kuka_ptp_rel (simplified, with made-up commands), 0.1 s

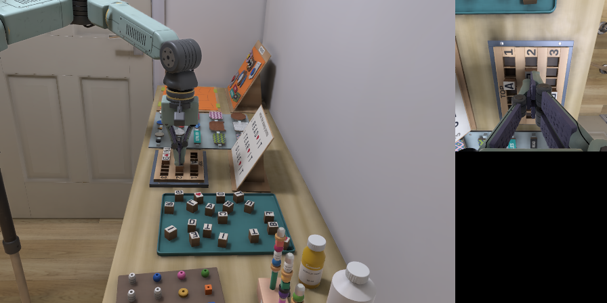R joints -89 99 99 115 86 78 43, 602 235 51, 0 0 -100, -93 -37 0, 0. Torso joints 609. Base. Camera 942 -554 493, -24 86 -44, 95 30 6

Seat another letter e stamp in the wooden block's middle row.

PTP_REL {A1 0.05, A2 -0.13, A3 0.26, A4 0.03, A5 0.21, A6 -0.16, A7 -0.10}
